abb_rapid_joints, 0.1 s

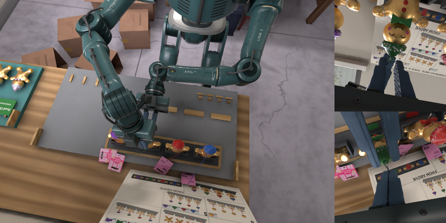R joints 89 20 -75 59 83 -84 39, 642 -111 169, 24 20 -95, -1 98 21, 1. L joints 72 -4 -88 80 -9 -85 89, 597 -109 166, 98 1 -17, -1 100 0, 15. Torso joints 329. Base. Camera 733 -22 746, -35 -6 -94, -17 98 1
T_ROB_R: MoveAbsJ [89.5,20.2,-75.5,59.0,82.8,-83.5,38.9], vmax, fine, tool0;
T_ROB_R: g_MoveTo 0.6;
T_ROB_L: MoveAbsJ [71.6,-4.4,-87.9,79.9,-8.6,-84.7,89.0], vmax, fine, tool0;
T_ROB_L: g_MoveTo 14.6;
Set_torso [329.2];
Set_base [0.0,0.0,0.0];

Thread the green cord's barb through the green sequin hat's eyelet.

T_ROB_R: MoveAbsJ [89.3,21.1,-75.3,60.9,82.7,-83.7,39.9], vmax, fine, tool0;
T_ROB_R: g_MoveTo 0.0;
T_ROB_L: MoveAbsJ [71.7,-4.6,-87.7,78.7,-8.6,-83.6,88.9], vmax, fine, tool0;
